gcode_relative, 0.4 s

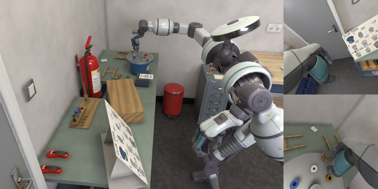R 606 -811 185, -8 13 -99, 45 -88 -16, 8, tips 21 38 152, 23 78 155, 9 54 85. L 418 593 383, 0 0 -100, -97 -26 0, 40, tips 21 -27 153, 30 -88 155, 6 -88 154. Base. Camera 721 1152 1006, -8 -83 -56, -100 7 3

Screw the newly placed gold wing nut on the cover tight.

T1 G91 G1 X-16.8 Y20.3 Z2.3 A3.5 B2.2 C38.3 S16.7
T1 M100 (thumb) 0.4 -1.3 0.3
T1 M100 (index) 0.1 1.4 0.0
T1 M100 (middle) 0.0 -1.0 3.1
T2 G91 G1 X0.0 Y0.0 Z0.0 A0.0 B0.0 C0.0 S40.6
